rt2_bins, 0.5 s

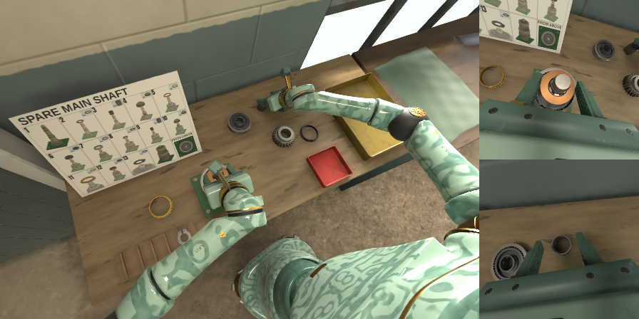R 715 -243 75, 66 0 -75, 0 -100 1, 57. L 528 98 174, 65 -12 -75, -17 -98 0, 59. Base. Camera 369 205 783, 25 -28 -93, -56 -82 10

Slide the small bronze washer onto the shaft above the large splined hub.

0 128 128 128 128 128 128 122 128 128 118 128 128 128 142 128 128 128
